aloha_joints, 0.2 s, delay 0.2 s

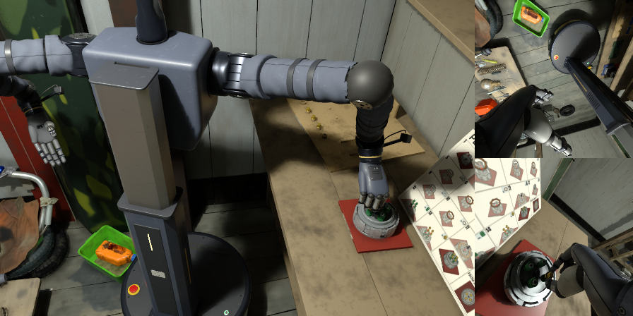R joints 49 124 -104 118 -109 71 -18, 28 -607 895, 1 0 -100, -94 -35 -1, 5, tips 15 31 124, 16 58 125, 6 43 74, -10 40 66, -21 39 60. L joints 75 122 -126 118 105 -81 37, 11 377 912, -63 -77 -9, -1 -11 99, 96, tips 15 12 123, 21 -106 124, 4 -106 125, -13 -107 122, -28 -104 102. Torso joints 731. Base. Camera -802 -437 1798, 70 19 -69, 25 -97 -1
[1.315, 2.137, -2.201, 2.064, 1.841, -1.421, 0.646, 1.00, 0.015, 0.012, 0.123, 0.021, -0.106, 0.124, 0.004, -0.106, 0.125, -0.013, -0.107, 0.122, -0.028, -0.104, 0.102, 0.863, 2.167, -1.823, 2.062, -1.907, 1.236, -0.314, 0.05, 0.015, 0.031, 0.124, 0.016, 0.058, 0.125, 0.006, 0.043, 0.074, -0.010, 0.040, 0.066, -0.021, 0.039, 0.060, 0.731, 0.000, 0.000, 0.000]

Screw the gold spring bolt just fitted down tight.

[1.314, 2.137, -2.200, 2.064, 1.842, -1.423, 0.645, 1.00, 0.015, 0.012, 0.123, 0.021, -0.106, 0.124, 0.004, -0.106, 0.125, -0.013, -0.107, 0.122, -0.028, -0.104, 0.102, 0.962, 2.093, -1.826, 1.746, -1.343, 1.399, -0.005, 0.00, 0.016, 0.037, 0.123, 0.017, 0.053, 0.124, 0.006, 0.044, 0.074, -0.010, 0.040, 0.066, -0.021, 0.039, 0.058, 0.731, 0.000, 0.000, 0.000]
